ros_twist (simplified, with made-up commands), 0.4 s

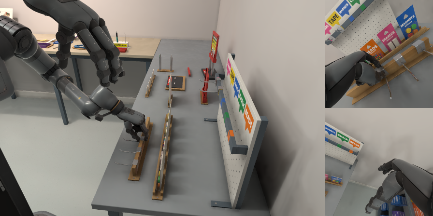R 540 22 486, 0 0 -100, 100 0 0, 96, tips 17 -13 122, 29 106 123, 6 107 125, -18 107 121. L 445 350 47, 16 4 -99, -94 -29 -17, 0, tips 28 -48 120, 26 -78 125, 6 -35 77, -12 -33 68. Base. Camera 809 -277 638, -32 78 -53, 92 39 1

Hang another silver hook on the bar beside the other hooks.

right_twist: {linear: {x: 0.000, y: 0.000, z: 0.000}, angular: {x: 0.00, y: 0.00, z: 0.00}}
right_gripper: {position: 0.096}
right_thumb: {thumb_x: 0.000, thumb_y: 0.000, thumb_z: 0.000}
right_index: {index_x: 0.000, index_y: 0.000, index_z: 0.000}
right_middle: {middle_x: 0.000, middle_y: 0.000, middle_z: 0.000}
right_ring: {ring_x: 0.000, ring_y: 0.000, ring_z: 0.000}
left_twist: {linear: {x: -0.002, y: 0.000, z: 0.019}, angular: {x: 0.00, y: 0.00, z: 0.00}}
left_gripper: {position: 0.000}
left_thumb: {thumb_x: 0.000, thumb_y: 0.000, thumb_z: -0.003}
left_index: {index_x: 0.000, index_y: 0.000, index_z: 0.000}
left_middle: {middle_x: 0.000, middle_y: 0.000, middle_z: 0.000}
left_ring: {ring_x: 0.000, ring_y: 0.000, ring_z: 0.000}
cmd_vel: {linear: {x: 0.000, y: 0.000}, angular: {z: 0.000}}
